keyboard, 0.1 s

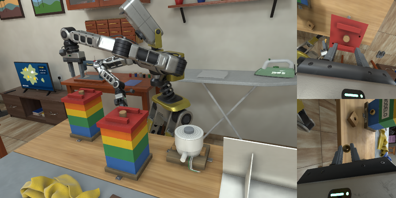R -187 533 1085, 17 67 -72, -11 -71 -69, 23. L -394 252 1027, 0 100 1, -91 0 42, 54. Base. Camera 607, -3 38 93, 100 7 0

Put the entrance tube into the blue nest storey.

R> a21 f3 w16 k3 q5 j9 x23
